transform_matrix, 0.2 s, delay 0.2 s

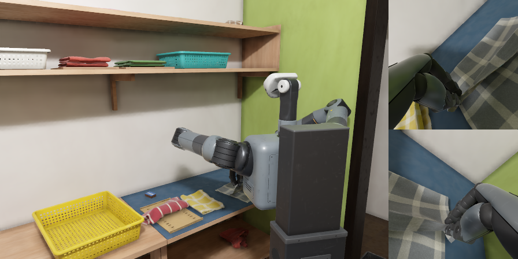R 609 -157 81, 9 2 -100, 96 27 9, 0, tips 16 37 124, 24 51 125, 6 50 125, -13 48 121. L 476 32 78, 8 3 -100, -94 -33 -8, 0, tips 15 -37 125, 24 -50 125, 6 -49 125, -13 -47 121. Base. Camera -868 504 663, 96 -17 -20, -18 -98 -2
right matrix: -0.269 0.959 0.087 0.609 0.963 0.268 0.018 -0.157 -0.006 0.089 -0.996 0.081; gripper: 0.000; thumb: 0.016 0.037 0.124; index: 0.024 0.051 0.125; middle: 0.006 0.050 0.125; ring: -0.013 0.048 0.121
left matrix: 0.333 -0.940 0.078 0.476 -0.943 -0.331 0.032 0.032 -0.004 -0.084 -0.996 0.078; gripper: 0.000; thumb: 0.015 -0.037 0.125; index: 0.024 -0.050 0.125; middle: 0.006 -0.049 0.125; ring: -0.013 -0.047 0.121
base: 0.000 0.000 0.000

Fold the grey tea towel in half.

right matrix: -0.276 0.957 0.087 0.604 0.961 0.275 0.018 -0.160 -0.007 0.089 -0.996 0.077; thumb: 0.019 0.056 0.117; index: 0.023 0.037 0.119; middle: 0.006 0.045 0.122
left matrix: 0.342 -0.937 0.078 0.471 -0.940 -0.340 0.033 0.029 -0.005 -0.085 -0.996 0.072; thumb: 0.019 -0.059 0.117; index: 0.023 -0.037 0.119; middle: 0.006 -0.043 0.122; ring: -0.012 -0.047 0.121
